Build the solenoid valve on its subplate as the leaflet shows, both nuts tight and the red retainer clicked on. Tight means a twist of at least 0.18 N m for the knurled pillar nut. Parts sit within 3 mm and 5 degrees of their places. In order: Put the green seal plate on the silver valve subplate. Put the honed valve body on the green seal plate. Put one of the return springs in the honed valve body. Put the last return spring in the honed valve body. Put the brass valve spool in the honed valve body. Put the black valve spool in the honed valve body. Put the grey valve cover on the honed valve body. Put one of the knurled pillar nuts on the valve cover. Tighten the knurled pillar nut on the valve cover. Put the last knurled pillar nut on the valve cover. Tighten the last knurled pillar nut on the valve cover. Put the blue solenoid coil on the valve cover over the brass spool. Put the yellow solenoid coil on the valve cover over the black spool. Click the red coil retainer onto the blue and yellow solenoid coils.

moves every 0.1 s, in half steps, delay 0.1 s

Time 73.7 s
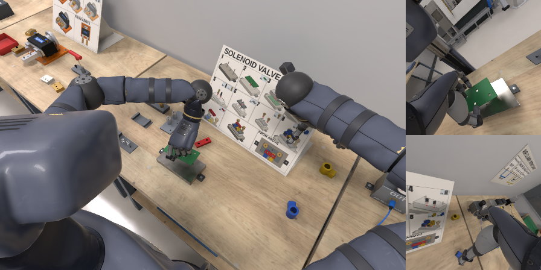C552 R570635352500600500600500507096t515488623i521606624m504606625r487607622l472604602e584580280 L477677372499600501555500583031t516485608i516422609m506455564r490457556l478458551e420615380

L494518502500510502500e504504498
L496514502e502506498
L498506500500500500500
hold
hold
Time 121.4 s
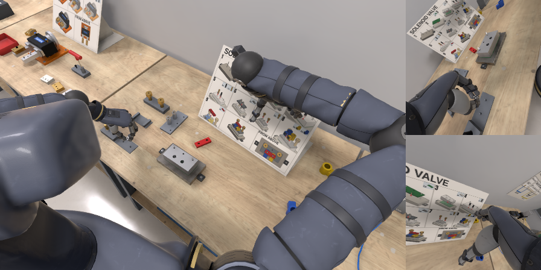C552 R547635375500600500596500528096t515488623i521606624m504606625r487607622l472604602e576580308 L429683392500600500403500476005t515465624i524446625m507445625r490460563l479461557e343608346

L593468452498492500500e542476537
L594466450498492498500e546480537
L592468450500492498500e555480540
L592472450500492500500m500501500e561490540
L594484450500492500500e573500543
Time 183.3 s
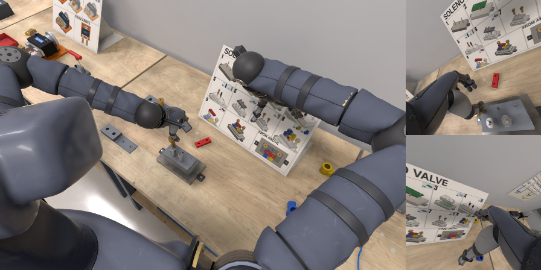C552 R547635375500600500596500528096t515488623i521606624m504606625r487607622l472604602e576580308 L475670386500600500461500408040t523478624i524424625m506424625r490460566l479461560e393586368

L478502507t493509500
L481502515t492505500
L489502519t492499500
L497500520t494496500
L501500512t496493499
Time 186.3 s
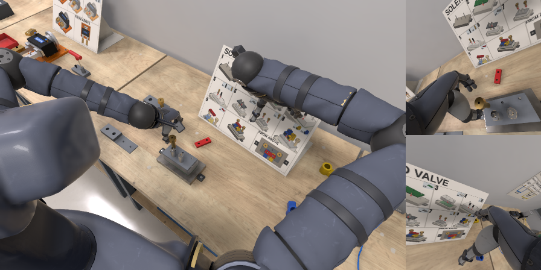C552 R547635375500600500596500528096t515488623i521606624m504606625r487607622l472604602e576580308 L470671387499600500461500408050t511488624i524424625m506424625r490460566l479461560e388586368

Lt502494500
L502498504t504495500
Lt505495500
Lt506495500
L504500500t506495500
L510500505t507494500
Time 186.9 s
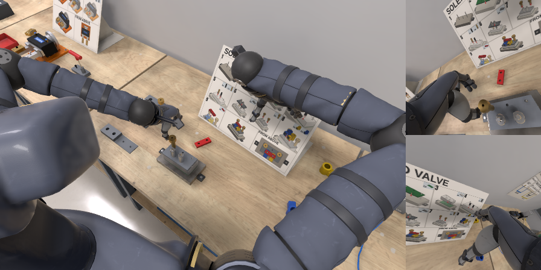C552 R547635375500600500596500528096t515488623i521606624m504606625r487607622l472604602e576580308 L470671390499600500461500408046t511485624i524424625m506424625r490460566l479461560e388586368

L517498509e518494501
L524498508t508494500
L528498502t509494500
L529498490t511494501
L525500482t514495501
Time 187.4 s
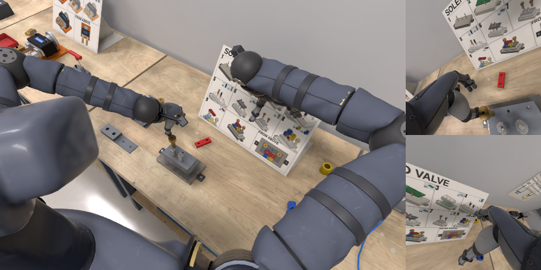C552 R546635375500600500596500528096t515488623i521606624m504606625r487607622l472604602e576580308 L473671392499600500461500408041t507479623i524424625m506424625r490460566l479461560e391586368

L520500473t516499501
L516502469t517503501
L514502471t518509502
Lt515514502
Lt500511501
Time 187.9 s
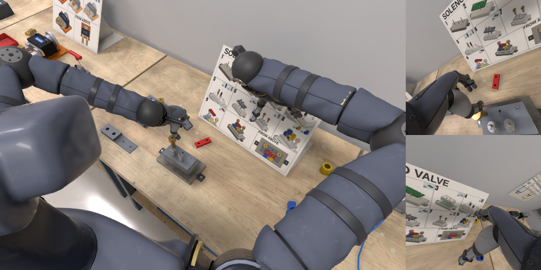C552 R547635375500600500596500528096t515488623i521606624m504606625r487607622l472604602e576580308 L476670388499600500460499408039t524477624i524423625m506424625r490460566l479461560e393586369

Lt491504500
Lt490501500
R498500502 L498502502t493500500
L496500500t493500499
R500500498 L492500495t492499499
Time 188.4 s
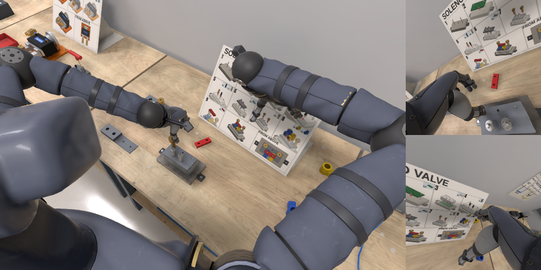C552 R547635375500600500596500528096t515488623i521606624m504606625r487607622l472604602e576580308 L476671387500600500461500408045t520484625i524423625m506424625r490460566l479461560e394586369

L485500491
L476500492t492501500
L472500498t490504500
L471502508t487508500
L469502514t484510500
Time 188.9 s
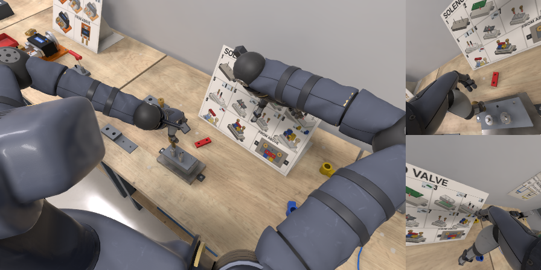C552 R548635375500600500596500528096t515488623i521606624m504606625r487607622l472604602e576580308 L474670386500600500461500408038t524476624i524423625m506424625r490460566l479461560e391586368

L473502520t482511500e482494497
L474502526t480512500e488492497
R492498503 Lt477510500
Lt474507499
Lt471505499
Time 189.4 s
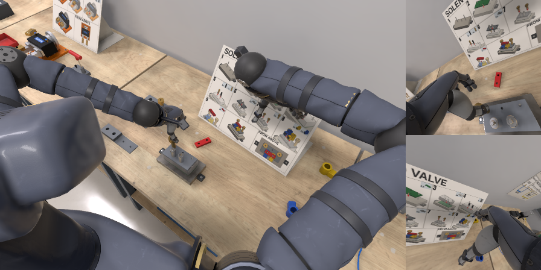C552 R548635375499600500596500528096t515488623i521606624m504606625r487607622l472604602e576579308 L473670388500600500462500407047t531485624i524423625m506424625r490460566l479461560e390586368

Lt469504498
L477502509t474499499i500503500m500503500
L492504501t482496500
L506504494t484496500
L517502487t488495500
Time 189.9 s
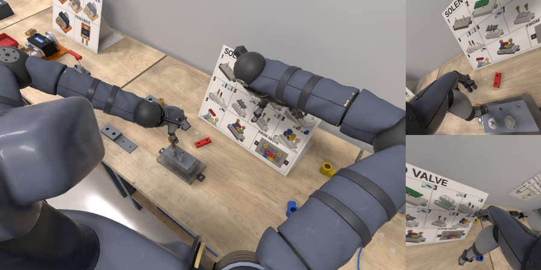C552 R548635375500600500596500528096t515488623i521606624m504606625r487607622l472604602e576579308 L474670387500600500463500407043t526484624i524426625m506426625r490460566l479461560e391586368

L523502484i500502500m500502500
R502500500 L507502480t496486497i499508499m500507498r500499498l500500498
R504500496 L485500477t500476494i499512498m500512497r500500497e486494497
L465500482t499502501i500497501m500497501r500500501l500500501e472490494
L459502487500498500500t498512503i501493501m500493502r500500502
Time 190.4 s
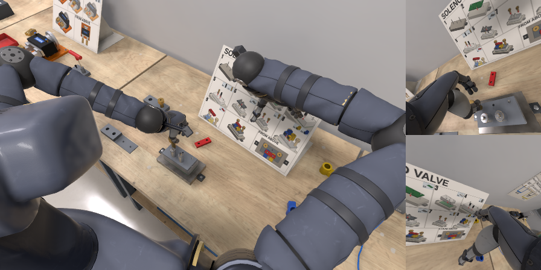C552 R547635375500600500596500528096t515488623i521606624m504606625r487607622l472604602e576580308 L475671382500600500461500408015t517465621i523436624m506435623r490460564l479461558e394586369

L470504496500482500500t496517503
L488502501500464500500
R500502504 L500502502500456500500t500501500i500499500
L502502500500454500500e540506505
L502500498500454500500t502498500
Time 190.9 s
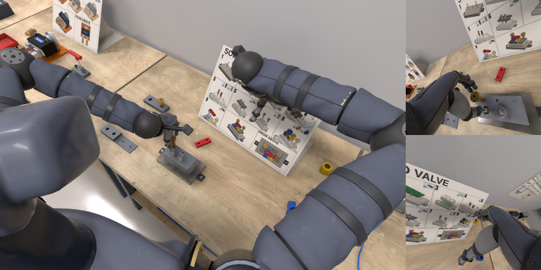C552 R547635375500600500596500528096t515488623i521606624m504606625r487607622l472604602e576580308 L470671382500600500487500401040t512482624i524427625m506427625r490460566l479461560e394587369

L502500498500458500500t504498500
L502500498500474502500t504499500
R500500500
L506500498500498500500t507501500
hold
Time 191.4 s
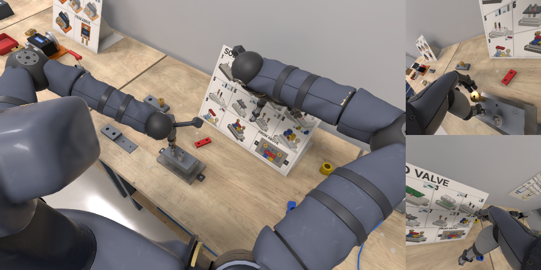C552 R547635375500600500596500528096t515488623i521606624m504606625r487607622l472604602e576580308 L470671382500600500512500401036t515478624i524427625m506427625r490460566l479461560e401589370

Lt501497500i500504500m500504500
L498500500t498497500i500505500m500505500
Li500505500m500505500
Lt498497500i500505500m500505500
Li500505500m500505500
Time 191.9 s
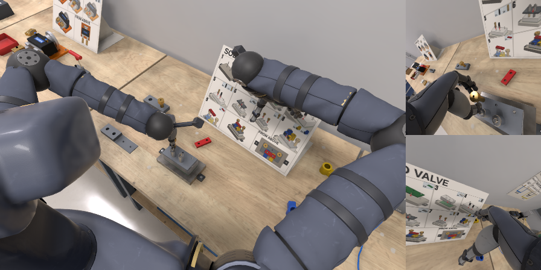C552 R547635375500600500596500528096t515488623i521606624m504606625r487607622l472604602e576580308 L470671381500600500512500401028t516475624i524432625m506432625r490460566l479461560e401589370

Lt500497500i500505500m500505500
Lt500497500i500505500m500505500
Lt500497501i499500500m500500499
Lt500501500i499502499m500501499
Lt501490497i499507498m500506498r500500498l500500498
Lt502480493i499512496m499511496r500500497
Lt503474490i498515495m499514494r500500497l501500497
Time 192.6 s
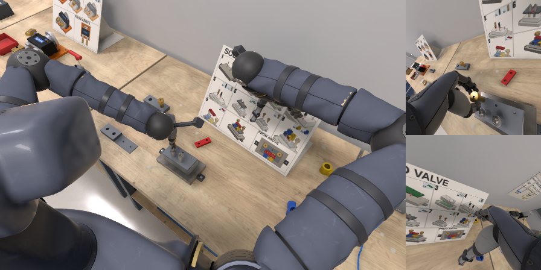C552 R547635375500600500596500528096t515488623i521606624m504606625r487607622l472604602e576580308 L470671382500600500512500401018t515471624i524437625m506438625r490460565l479460559e401589370

Lr500500497
L500498500500504500500t503474490i497515495r500500497l501500498
L500498500500524500500r500500497l500500498
L500500500500544500500r500500497l500500498e462490497
L500500500500552500500
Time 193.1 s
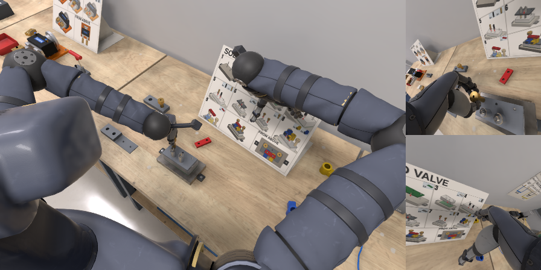C552 R547635375500600500596500528096t515488623i521606624m504606625r487607622l472604602e576580308 L470671382499600500500500400016t517470624i524439625m505440625r490460560l479460555e399589370

L500500500500554500500t500475490r500499497l500499498e456486493
L502498498500556498500
L502498498500556498500t495475491m501510496l500499498
L502498498500556500500
L502498498500552500500t493475490r499499499l500499498e471488490
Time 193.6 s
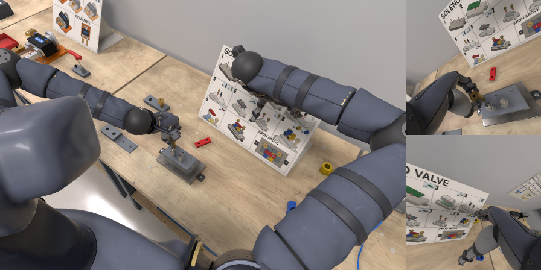C552 R547635375500600500596500528096t515488623i521606624m504606625r487607622l472604602e576580308 L470671382500600500450500413015t521469624i524438626m506441624r490459557l479459552e387586368

L502500496500532500500
hold
Lt491475490r500498499
L502500496498502498500
hold
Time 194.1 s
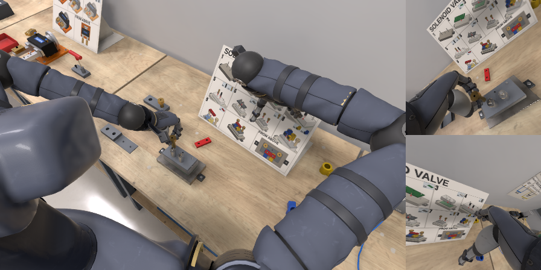C552 R547635375500600500596500528096t515488623i521606624m504606625r487607622l472604602e576580308 L470671382499600501435500424015t521469624i524438626m506441625r490457556l478458551e383584366

Lt489475490m500510495
hold
hold
hold
Lt488475490
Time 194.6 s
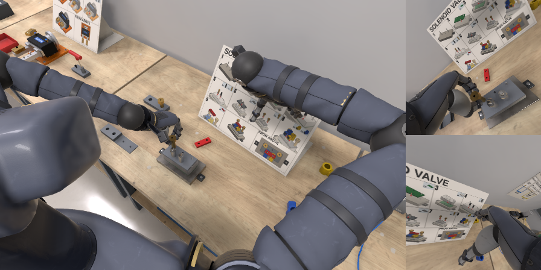C552 R547635375500600500596500528096t515488623i521606624m504606625r487607622l472604602e576580308 L470671382500600501434501424015t520469624i524438626m506440625r490457556l478458551e382585366

hold
hold
hold
hold
Lt488475490
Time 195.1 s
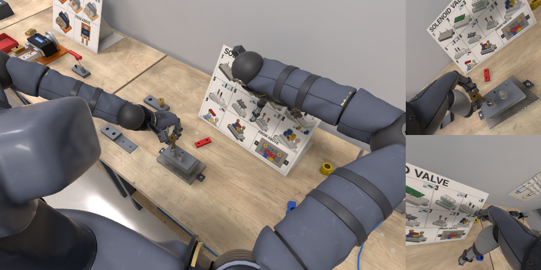C552 R547635375500600500596500528096t515488623i521606624m504606625r487607622l472604602e576580308 L470671382500600500434501424016t519470624i524438626m506440625r490457556l478458551e382585366

hold
hold
hold
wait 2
Lt494487496i499507498m500505498
Lt501500500i500501500m500501500
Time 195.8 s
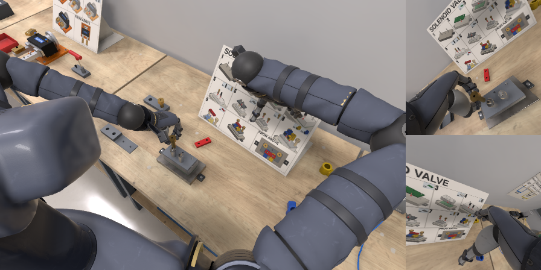C552 R547635375500600500596500528096t515488623i521606624m504606625r487607622l472604602e576580308 L470671382500600500434501424017t516470624i524438626m506440625r490457556l478458551e382585366

Lt500501500i500498500m500499500
Lt499502500i500497500m500497500
Lt499503500i500496500m500496500
Lt499507500i500493500m500491500r500501502l500501501
Lt499507500i499492500m501488500r500502505l501502505
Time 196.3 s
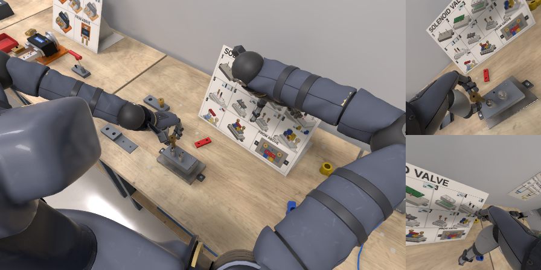C552 R547635375500600500596500528096t515488623i521606624m504606625r487607622l472604602e576580308 L470671382500600500434500425025t516474624i525434626m506435625r490457556l478458551e382585366

Lm501492500r500501504l500501504
Lr500503504l501502504
Lm500501500r500502504l500501504
Lm500501500l501500504
L500498500r500500502
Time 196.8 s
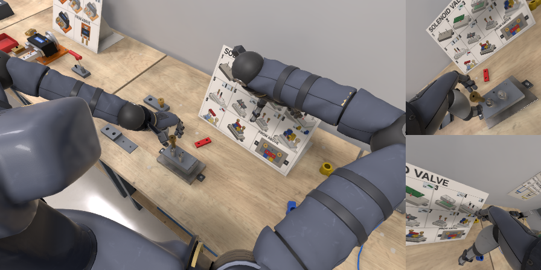C552 R547635375500600500596500528096t515488623i521606624m504606625r487607622l472604602e576580308 L470671382500600500434500425039t515480624i524427626m506426625r490460563l478461557e383585366

Lt500499500r500500502
Ll500500501
hold
L500488502t500504500i500496500m500496500
L498464506500498502500
L492456528500490502500
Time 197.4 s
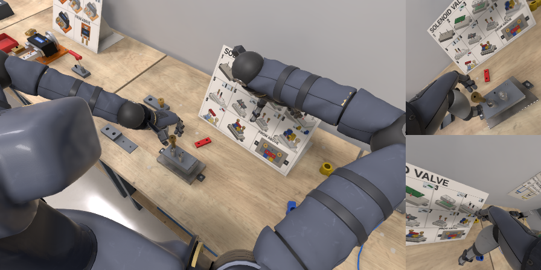C552 R547635375500600500596500528096t515488623i521606624m504606625r487607622l472604602e576580308 L470669382500600500434500425042t515481624i524424626m507425625r490460565l479461560e382584366

L482468563500476500500t500501500
L474482590500466500500e496490498
L471488600500464500500e504494500
L471494598500464500500e508502503
L472502596500464500500e516512507
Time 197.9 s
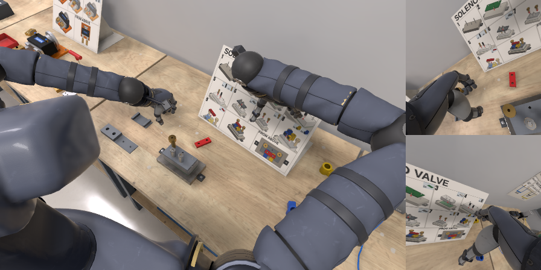C552 R547635375500600500596500528096t515488623i521606624m504606625r487607622l472604602e576579308 L464662402500600500456500410046t515483624i524423626m507423625r490460565l479461560e381579364

L472508596502466500500e519516509
L472516594502466500500
L474526592502466500500e521546515
L474530592502466500500e527556518
L474534582500470500500e533544514
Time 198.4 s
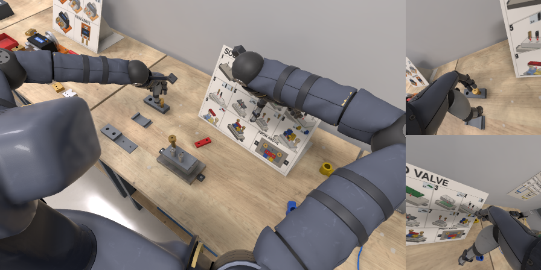C552 R547635375500600500596500528096t515488623i521606624m504606625r487607622l472604602e576580308 L456667429500600500488500401046t515483624i524423626m507423625r490460565l479461560e386586367

L482534565502476500500
L489532539502486500500
L497530516502494500500
L500520504
L498510500
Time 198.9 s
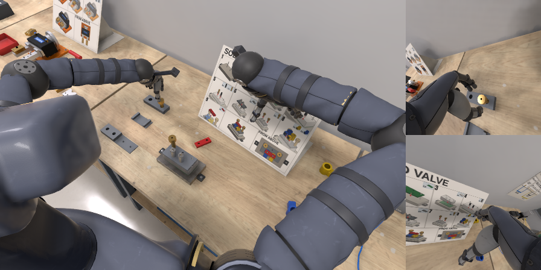C552 R547635375500600500596500528096t515488623i521606624m504606625r487607622l472604602e576579308 L453675441500600500503500400046t515483624i524423626m507423625r490460565l479461560e393596370

hold
L500500498
hold
hold
hold
L500518500
